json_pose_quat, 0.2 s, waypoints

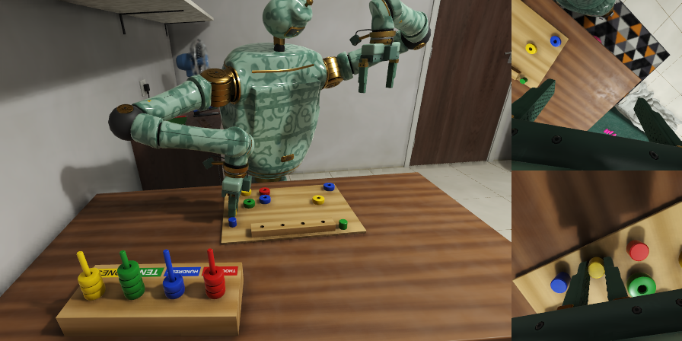R 327 -320 23, -8 -11 -99, -79 61 -1, 21. L 381 167 326, 0 0 -100, 0 100 0, 110. Camera 996 -588 477, -81 42 -42, 48 87 -5
{"right": {"position": [0.327, -0.320, 0.023], "rotation": [0.059, 0.440, -0.896, 0.033], "gripper": 0.021}, "left": {"position": [0.381, 0.167, 0.326], "rotation": [0.002, -0.002, 1.000, 0.002], "gripper": 0.110}}

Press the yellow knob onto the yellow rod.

{"right": {"rotation": [0.059, 0.440, -0.895, 0.033], "gripper": 0.000}, "left": {"rotation": [0.002, -0.003, 1.000, 0.002]}}
